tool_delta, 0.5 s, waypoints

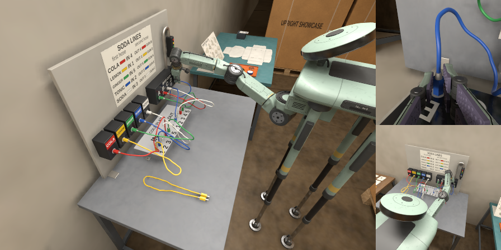R -77 714 1294, 0 90 43, -31 41 -86, 15. Base. Camera 915, -1 66 75, 100 1 0

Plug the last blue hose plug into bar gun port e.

R501500500499501500513
